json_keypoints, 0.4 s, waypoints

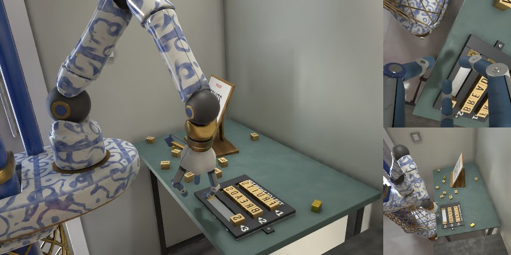R 301 -238 85, 0 28 -96, 100 -6 -1, 44, tips 0 -30 147, 26 15 146, -26 15 147. Base. Camera 7 -851 523, 40 84 -36, 88 -46 -8
{"arm": {"points": [300.0, -271.2, 199.9, 268.7, -236.1, 85.0, 332.4, -239.7, 84.3], "thumb": [0.0, -30.2, 146.5], "index": [25.6, 14.6, 146.3], "middle": [-26.1, 15.1, 146.5]}, "base": [0.0, 0.0, 0.000]}

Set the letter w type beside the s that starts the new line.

{"arm": {"points": [318.3, -220.2, 201.3, 293.8, -175.7, 88.0, 343.2, -215.6, 79.7], "thumb": [0.0, -30.3, 146.5], "index": [25.8, 14.6, 146.2], "middle": [-25.3, 14.5, 146.8]}, "base": [0.1, -0.1, 0.000]}
